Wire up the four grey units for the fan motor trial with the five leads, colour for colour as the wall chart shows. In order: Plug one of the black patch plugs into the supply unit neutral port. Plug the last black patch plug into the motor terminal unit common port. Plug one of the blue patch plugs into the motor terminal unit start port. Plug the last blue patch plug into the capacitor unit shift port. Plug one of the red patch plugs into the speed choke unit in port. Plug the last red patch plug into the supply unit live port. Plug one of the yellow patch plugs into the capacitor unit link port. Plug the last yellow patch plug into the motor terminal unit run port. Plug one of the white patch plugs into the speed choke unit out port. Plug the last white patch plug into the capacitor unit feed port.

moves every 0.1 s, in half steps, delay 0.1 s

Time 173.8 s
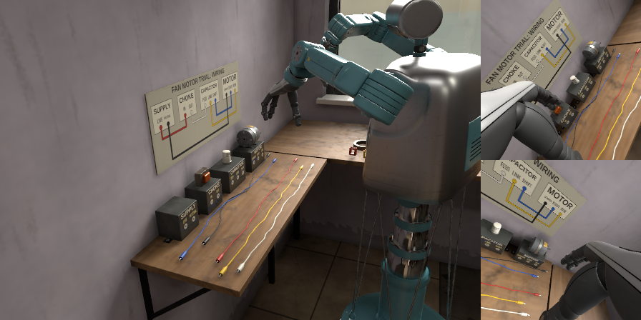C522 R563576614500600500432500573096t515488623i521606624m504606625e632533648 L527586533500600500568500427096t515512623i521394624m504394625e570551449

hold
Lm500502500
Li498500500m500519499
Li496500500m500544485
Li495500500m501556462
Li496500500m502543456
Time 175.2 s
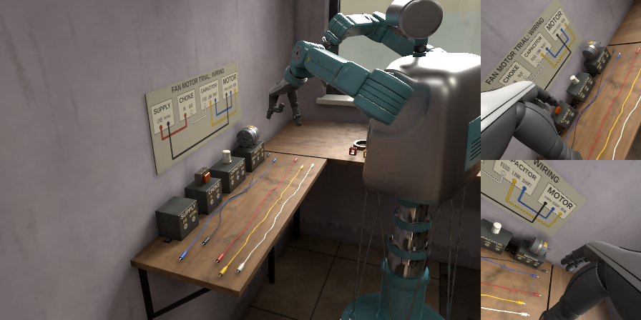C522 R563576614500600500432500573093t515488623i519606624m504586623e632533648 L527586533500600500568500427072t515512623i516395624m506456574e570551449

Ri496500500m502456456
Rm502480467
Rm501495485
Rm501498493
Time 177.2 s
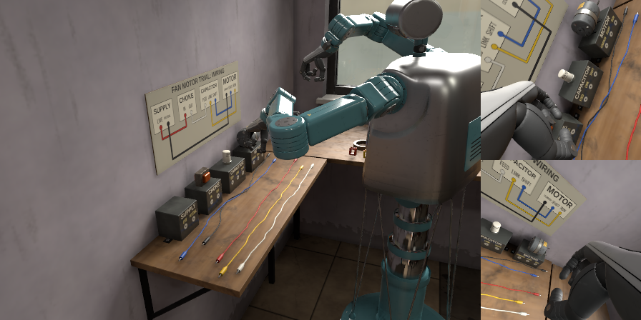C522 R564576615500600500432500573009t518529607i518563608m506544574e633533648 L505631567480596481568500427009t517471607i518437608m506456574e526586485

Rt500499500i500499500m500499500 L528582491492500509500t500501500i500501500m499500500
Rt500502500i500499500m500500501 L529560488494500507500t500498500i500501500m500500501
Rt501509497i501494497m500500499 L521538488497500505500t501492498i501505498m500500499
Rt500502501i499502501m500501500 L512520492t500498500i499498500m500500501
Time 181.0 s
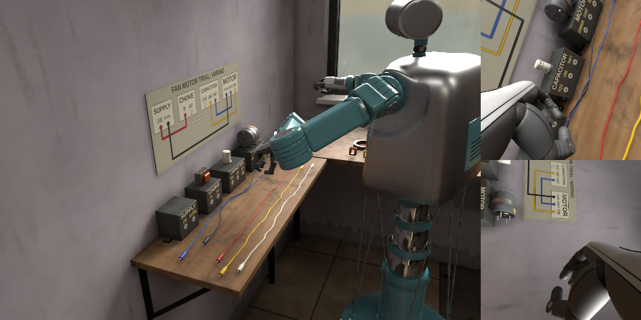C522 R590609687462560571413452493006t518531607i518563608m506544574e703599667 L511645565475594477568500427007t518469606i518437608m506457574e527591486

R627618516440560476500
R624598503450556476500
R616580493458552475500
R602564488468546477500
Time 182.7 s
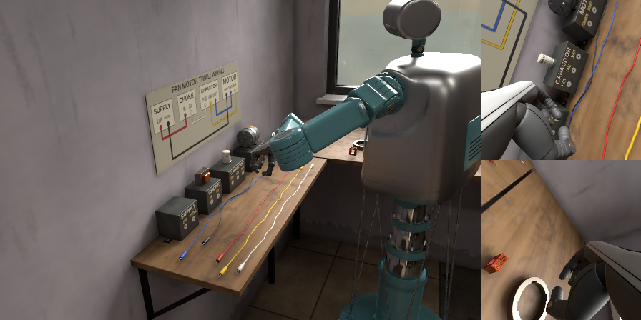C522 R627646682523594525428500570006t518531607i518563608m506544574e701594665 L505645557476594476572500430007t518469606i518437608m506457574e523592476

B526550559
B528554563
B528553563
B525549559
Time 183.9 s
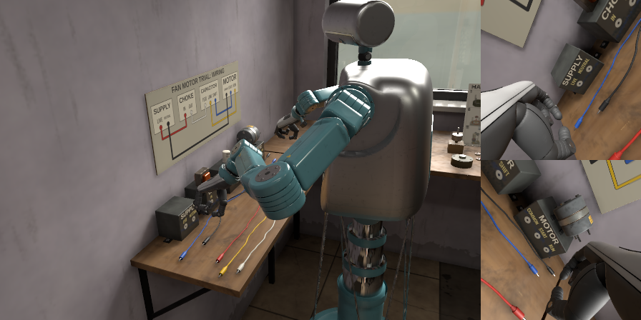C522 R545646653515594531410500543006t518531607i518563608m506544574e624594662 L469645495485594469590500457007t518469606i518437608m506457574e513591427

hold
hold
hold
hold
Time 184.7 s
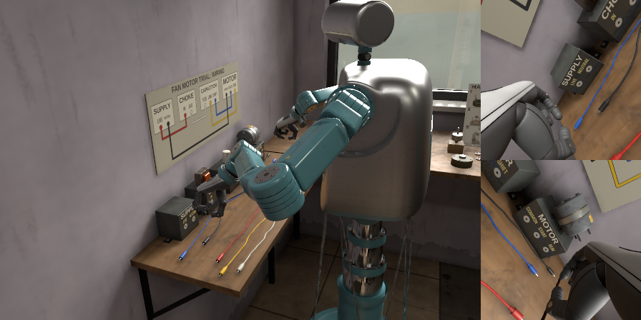C522 R543647655514594531410500543006t518531607i518563608m506544574e624594662 L468647496485594469590500457007t518469606i518437608m506457574e512594429

R470540559493494505500 L489544526
R460546567491494504500 L490554531500498500500
R454552566491494504500 L490558531
R449554561491494504500 L490556529
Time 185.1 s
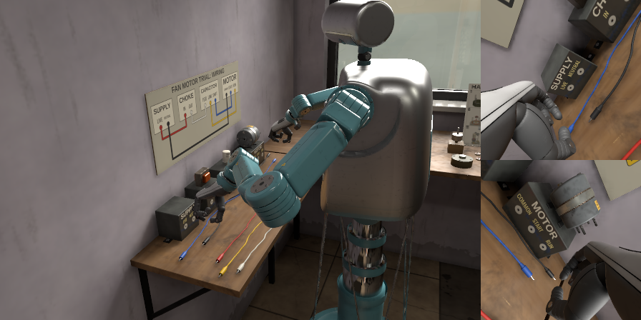C522 R536656668512596525408501539006t518531607i518563608m506544574e622596661 L466657501486594469591500458007t518469606i518437608m506457574e511603435

R452550547493496505500 L491550523500500500500
R456542534 L494542517
R467528520 L496528509
R477518512 L497518505
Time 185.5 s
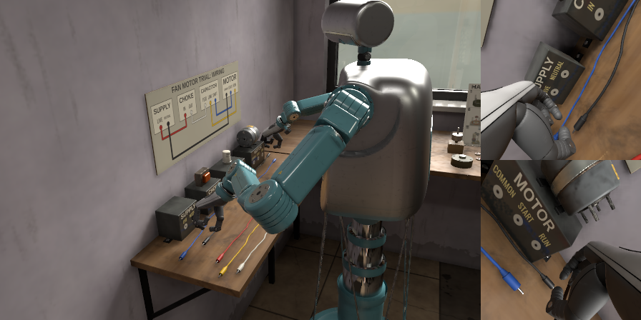C522 R527665676509597521407500537006t518531607i518563608m506544574e617601660 L465665505486594469591500458007t518469606i518437608m506457574e511608439

hold
R498502502
hold
hold
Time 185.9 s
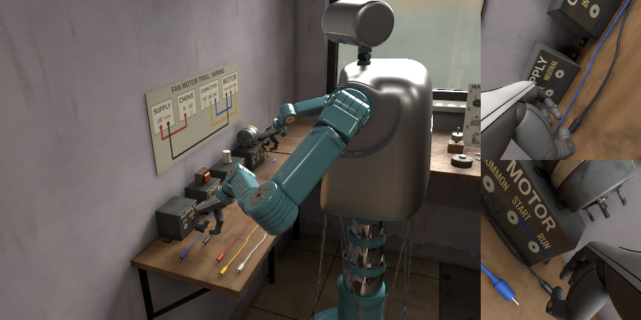C522 R524667678509597522407500537006t518531607i518563608m506544574e614603659 L464668506486594469591500458007t518469606i518437608m506457574e511609440

R498506500500498500500 L500504500
R498512502 L498510502
R497522504500496500500 L497520504500498500500
R495530503500496500500 L497528504
R498532502500496500500 L497528504
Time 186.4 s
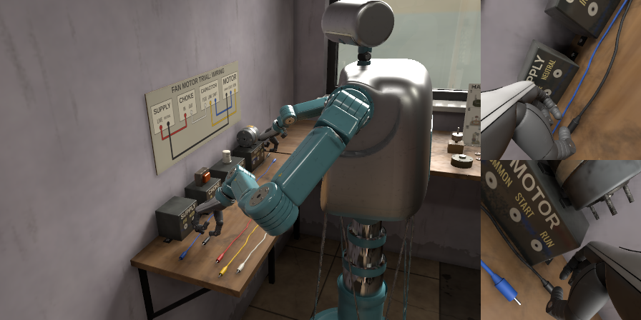C522 R524671678508597522406500535006t518531607i518563608m506544574e613605658 L464671506486594469591500459007t518469606i518437608m506457574e511611442

R498526500 L498524502
R500520500 L500518500
R500514500 L500514500
R500508500
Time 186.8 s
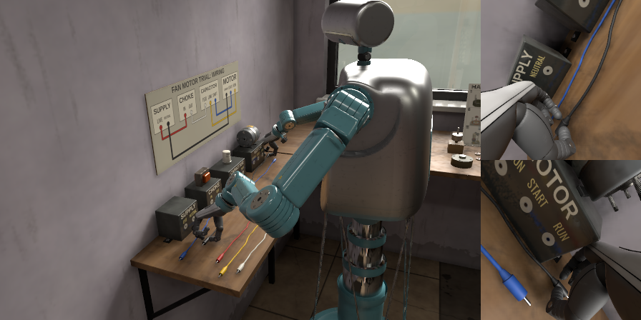C522 R523676678508597522406500534006t518531607i518563608m506544574e612607657 L464675507486594469591500459007t518469606i518437608m506457574e512613443

R500504500 L500502500
hold
hold
Rt500505500i500496501 Lt500495500i500505500
hold
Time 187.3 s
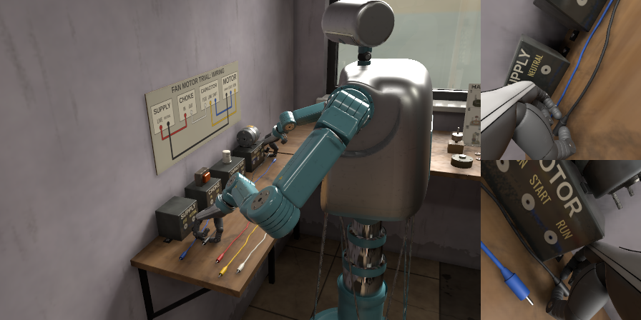C522 R523676678508597522406500534006t517532606i518562607m506544574e612607657 L463676507486594469591500459006t518468606i518438607m506457574e512613443

Ri500496501
Ri500495500 Lt500499500i500504500
Rt500499499i500498499 Lt501499498i501503498m500500499
Rt501504496i501494496m500500498 Lt501494496i501507496m500500497
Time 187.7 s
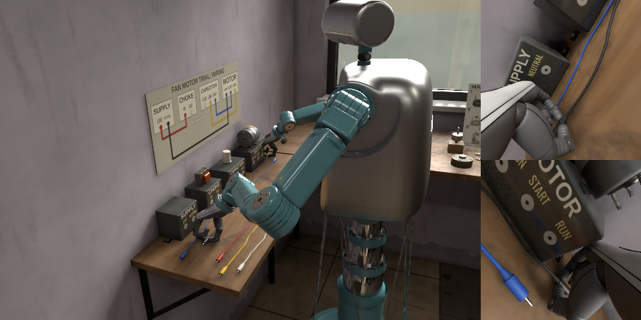C522 R523676678508597522406500534001t517535607i518558608m506543574e612607657 L463676507486594469591500459001t518465606i518442608m506457574e512613443

Rt501510494i502490494m500500497 Lt501489494i502510494
Rt502511494m500500497 Lt500493497i501506497m500500497
R504496499t501511495i502489495m500500497 L500496500t500496498i501505498m500500497
R509486496m500500497 L500488500500502500500m500500497
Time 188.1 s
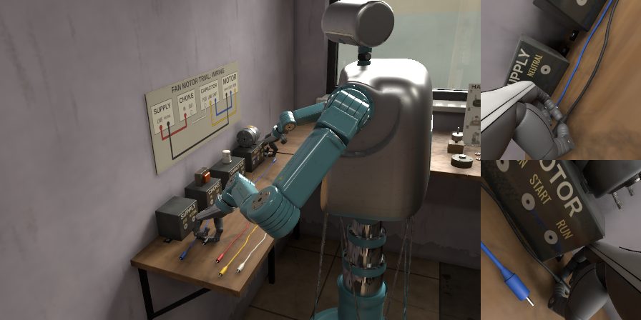C522 R524676678508597522406500534000t518536605i519558607m506544571e612607657 L464676507486594469591500459000t518465606i518442607m506457570e512613443

R525472489t501509496i502490495m500500497 L500480502500510500500i501505498m500500497
R543458478t500505498i501494497m500500497 L500476502500520498500m500500497
R553452470500492500500t500503499i501495498m500500497 L502476502498530498500e493464476
R550454465500480498500t500505498i501494497m500500497 L502474502499536496500t501495498i501505498m500500497
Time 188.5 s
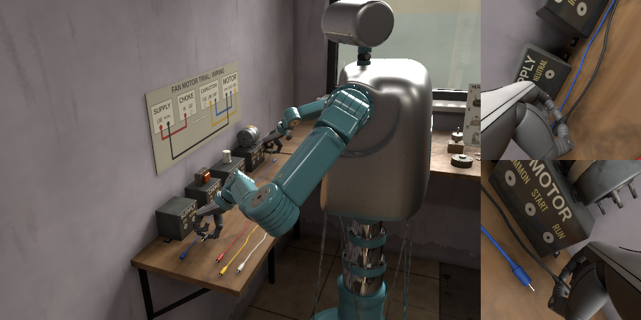C522 R531668674507597523405500532000t518536606i518557608m506544567e621601660 L464671507483594471585499447000t518465605i519443607m506457567e511608439

R540460465498470498500t501507497i502493496m500500497 L502474502501538496500
R527466467498464498500t501508496i502492495 L502474502501538496500
R517472467498460500500t501509495i502491494m500501498 L502474502501538496500t500495498m500499498
R509476465498460500500t501508496i501491495 L501474504499538496500
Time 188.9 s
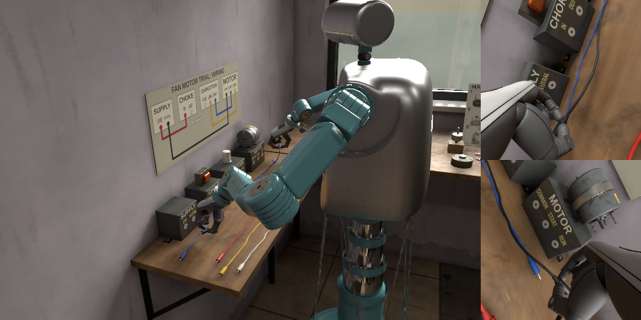C522 R537661667503597524400501508000t518536605i519557607m506544564e629590662 L464666508478595476567497426000t518465606i519443607m506456564e511600434

R502482462498460500500t501506497i501493496 L501474504499538496500
R494486460498460500500t500503499i500495498m500501499 L501474504501538496500
R488490459498460500500 L501474506501538496500
R484494460500462498500 L502476509501538496500
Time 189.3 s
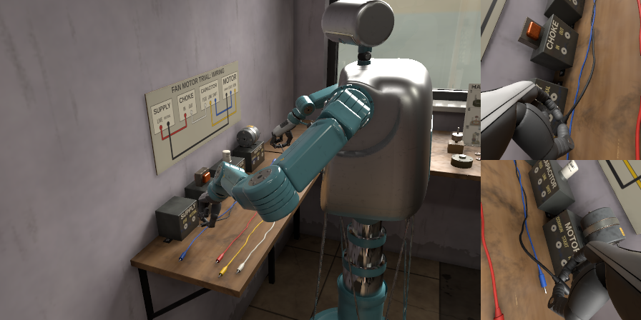C522 R536658659496597522402501479001t518536606i519557608m506545563e629587663 L464660509475595482544495411001t518465606i519443608m506456563e510593431

R482498460500462498500 L506480511499538494500
R479500461498460498500 L507482514499538494500
R477500461498460500500 L507488518499538496500
R477502463500460500500 L508498522501538496500
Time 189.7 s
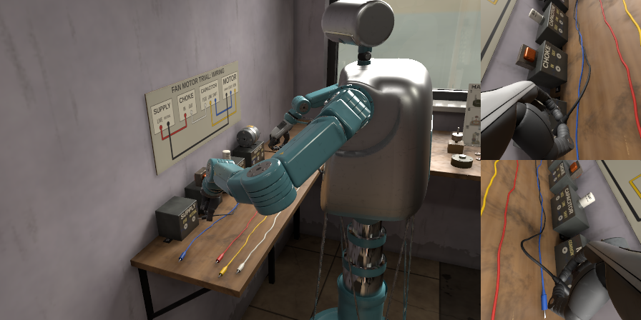C522 R532657650491598520412502452001t518535606i518557608m506545562e624590663 L465656512474596489518493402001t518465606i519443608m506456563e509590431

R477506463500460500500 L505506524501540496500
R475508464498460500500 L500512520499540496500
R474510468498460500500 L496516518499538496500
R473512470500460498500e454518497 L495518515501538496500
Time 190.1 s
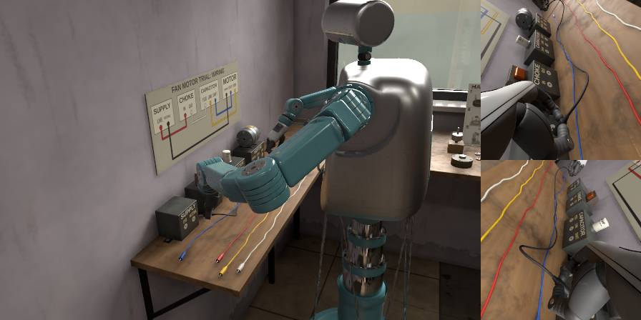C522 R526659643486598516429501429001t518535606i518557608m506545562e617595662 L466659517475597496490493401001t518465606i519443608m506456563e505592435

R471516472500462498500t501504498i501495497e450522494 L493520515501540496500
R471518474500462500500 L491522513499540496500
R472522478500462500500t501505498 L490520510499536496500
R473524484500466500500t501504498 L490520510498532498500
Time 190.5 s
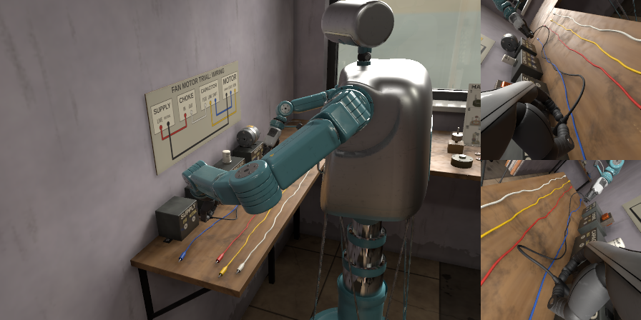C522 R520663637483598512452502412001t518535606i518557608m506545562e607600660 L464663520478598503463494407001t518465606i519443608m506456563e502596442

R474524487500474500500t500506498i501494497 L488520508500524498500
R478524489500486500500t501507497i502493496 L488522508500514500500
R485516493500494500500t500504498i501495497 L493518507500506500500
R495508497
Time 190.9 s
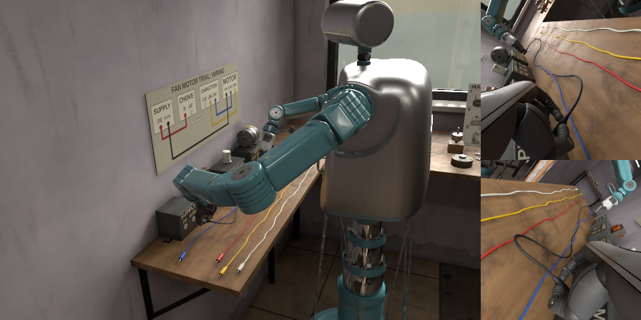C522 R516667635481598509463502407001t518536606i519557608m506545562e599604657 L462667522479598505452495412001t518465606i519443608m506456563e500599447

L500502500
R500500500
hold
R498500502 L498500500500500502500
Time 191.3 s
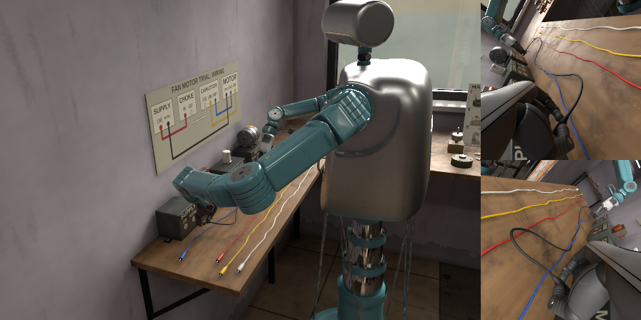C522 R516668635481598509463502407001t518535606i519557607m506545562e599604657 L462667522479598505452495412001t518465606i519443608m506456563e500599447

R494500507499500496500 L493500503504500509500
R490502510497502493500 L489500506507500516500
R486500509 L487500505505500513500
R488500508 L487498505
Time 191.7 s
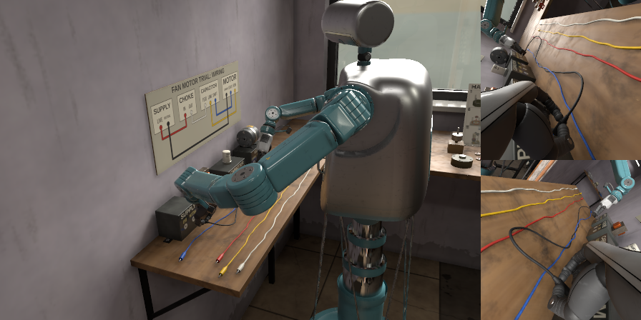C522 R514668636485598508463501407001t518535606i519557607m506545562e596605656 L460667523472596508453494412001t518465606i519443608m506456563e501599446

R489500504 L491498506
R489500502 L491500506
R489500502 L491500504
R490500500 L493498505i501506497
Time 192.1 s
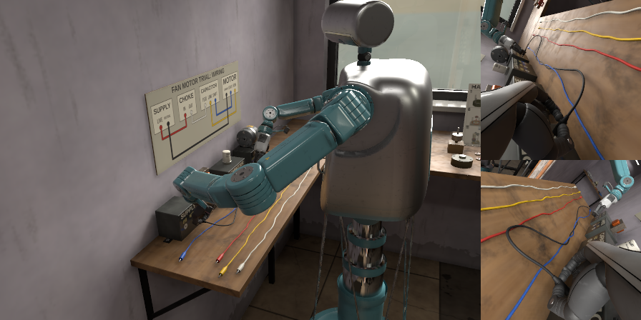C522 R512668637484598508463502407001t518535606i519557607m506545562e594605656 L458667524471595508453494412001t518465606i519443608m506456563e500600448

R492500500t500505499 L493498505t501494498i501507496
Rt500506498i501494496 Lt501493498i501508496
Rt500508497i501493496 Lt500492497i501509495
Rt500509496i502491495 L496500501t501490496i502510495
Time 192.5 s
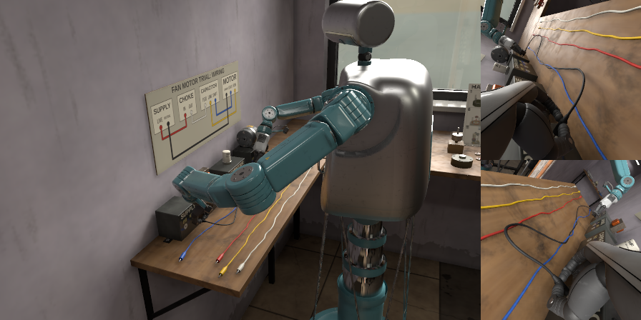C522 R511668637484598508463502407001t519535606i519557607m506545562e593605656 L458667524471595509452494412000t519465606i518443608m506456563e500600448

Rt500510495i502490494 Lt500489494i502511493
R493500503t501517490i503484489m500499501 L493500503t501482489i504517488
R489500506t502524484i505478483 L489500504t502475483i505523482
R486500507i505478482 L485498505i506523481
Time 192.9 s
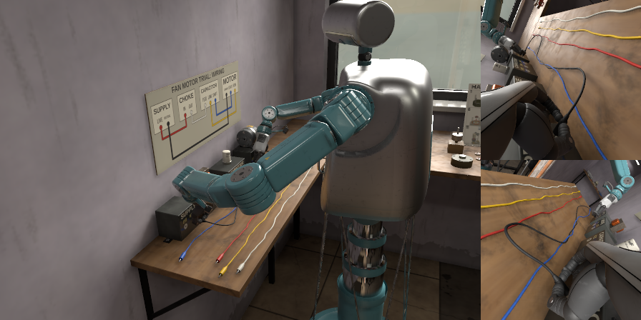C522 R511668637484598508463502407000t519536605i519557607m506545563e593605655 L458667525472595508452494412000t519464606i518443607m506456563e500600449

R484498509t502525484i505477482 L481498504t502475482i506524481
R483496511m500501499 L483498505t502476483m500499500
R483496511 L482496507
R481496512t502524482 L480494506e493492507
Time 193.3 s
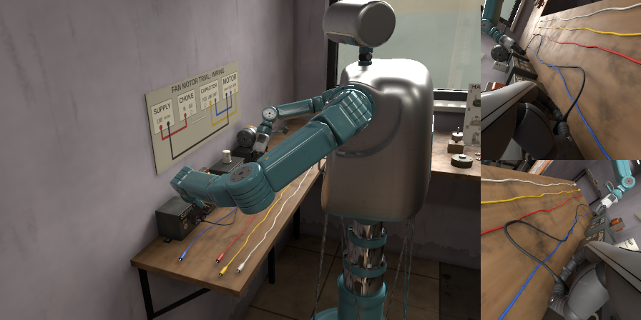C522 R510668637482598510462502408000t519537606i519557608m506545563e593606655 L456667525472596508452494412000t520463606i519443608m506455563e499601450

R479494512 L480494506
R477494514 L478496506
R477494514 L476496507
R476492516 L474494507
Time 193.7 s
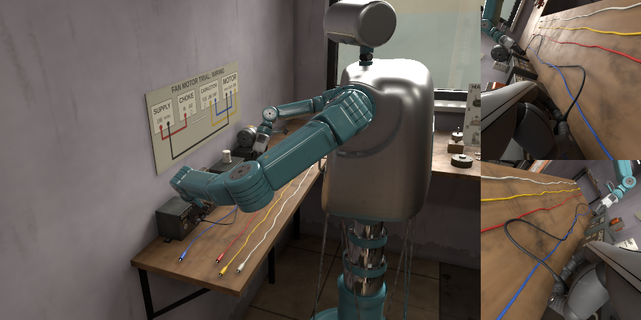C522 R510668637481598510462502408000t520538605i519557608m506545562e593606655 L455667525472596508452493413000t520462606i519442608m506455563e498600451

R474492515 Li506525479
L480496506
hold
R479496512 L485496505
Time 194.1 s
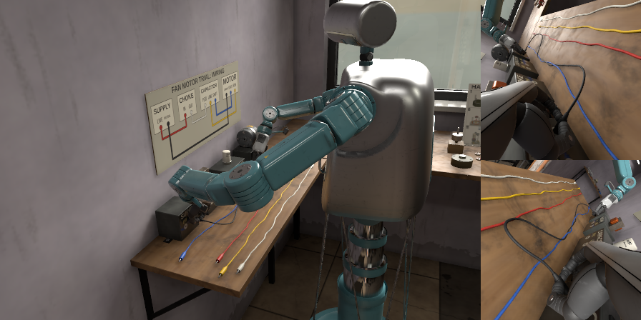C522 R509668638480597511461502408000t520538605i519557608m506545562e593606655 L455667526472596508452493413000t520462606i519443608m506455563e498600452

R486498507494496489500 L491498502
R491500504 L496500501
hold
L496500501
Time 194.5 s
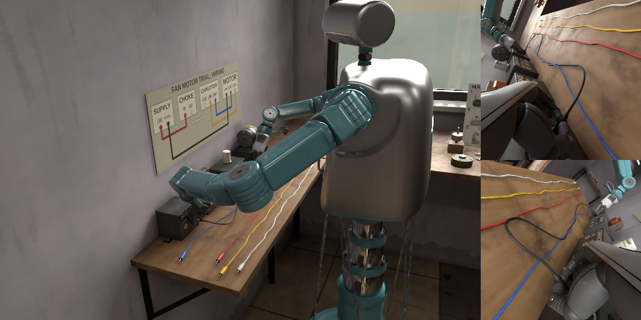C522 R509668638480597511462502408000t520538606i519557608m506545562e594606656 L455667526471595509452494412000t520463606i519443608m506455563e498600451

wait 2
R493500503t501513492i503486492
R498500502t501500500i500499500
R502498498496498491500t500499500i500501500
R507498497497500493500t500499500i500502500 Lt500477484
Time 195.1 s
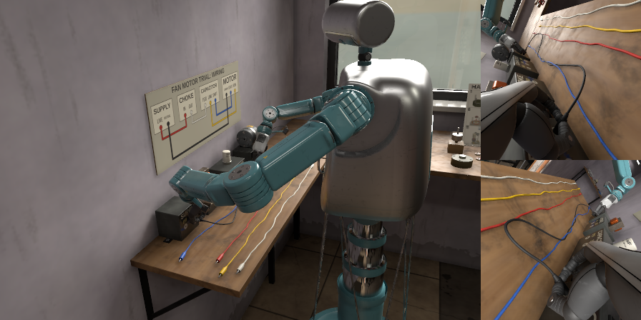C522 R510668638481598510462502408000t520536606i518558608m506545562e594606656 L455667526471595509452494412000t520462606i519443608m506455563e499600450

R514500493499500496500t500499499i500502499
R518500491500502500500t500498499i500502499
R513500495i500502500
Rt500498500m500499502 L496498501
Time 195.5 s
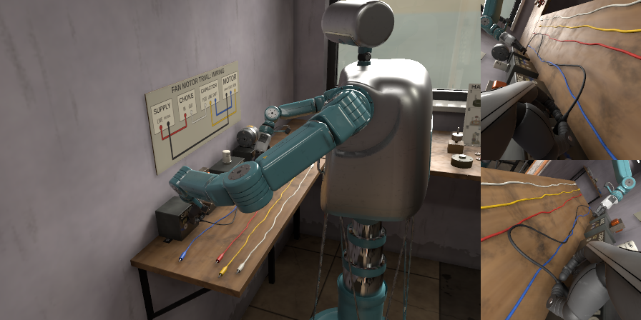C522 R513667636482598510460502408004t519534605i518561608m506545562e597605657 L455667525471595509452494412000t520462606i519443608m506455563e499600450

Rt499499501m500499505
Rm500499506
Rm500500506
Rt499505501i500495500m500499508
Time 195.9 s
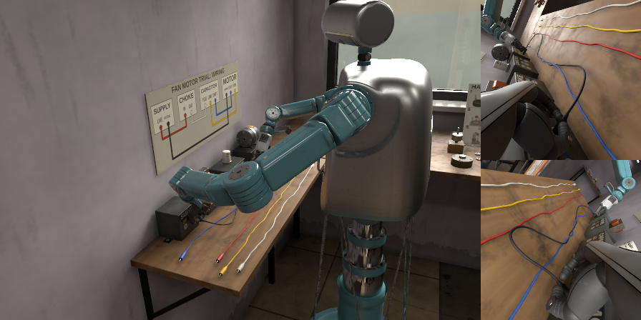C522 R513667636482598510460502408004t519533606i518561608m506544568e597605657 L455667525471595508452494412000t520462606i519443608m506455563e499600450

Rt499505500
R498500500i500495500
R496500501i501495500 Li506525478
R491500502t500496500i501495500
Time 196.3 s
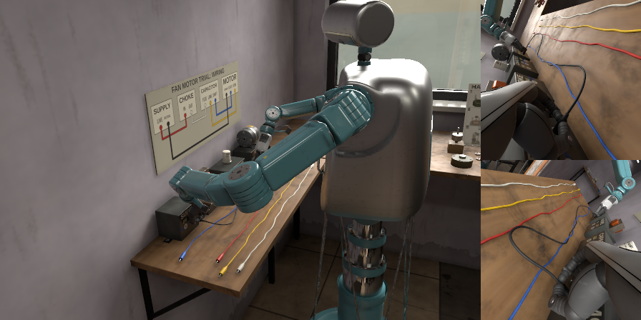C522 R513667636482598510460502408000t518537607i518557608m506543574e597605657 L455667525471595508452494412000t520462606i519443608m506455563e499600450

R489498506t500498499i501498498
R486496507t500505496i501494495m500500498
R483496511500502500500t500512493i501491493m500500497
R482496511t500513493i502489493
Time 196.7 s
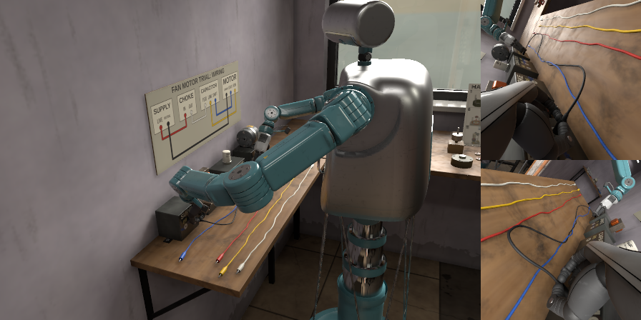C522 R511667637483598510460502408000t520536605i520554607m506543573e595605656 L455667525471595508452494412000t519462606i519443608m506455563e499600450

R483494511t500513493i501488493m500500497
R489496506i499488493m500500497
R495498503m500500497
R497498504t500513493i502487492m500500497
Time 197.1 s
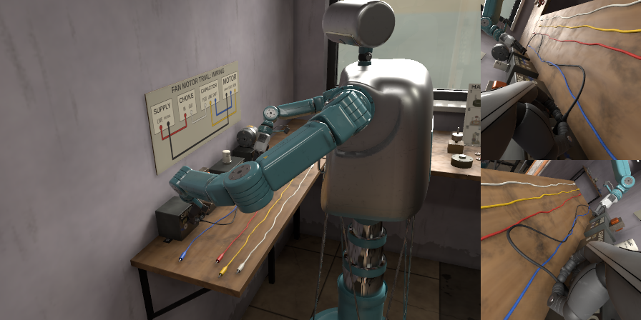C522 R511667636483598510460502408000t519537606i519554607m506543569e595605656 L455667525471595508452494412000t519462606i519443608m506455563e499600450

R497498504
Ri503487492m500500497
Lt500478485i506525477
Ri503486492m500500497
R495498503i503487492 Lt500482490i505521484
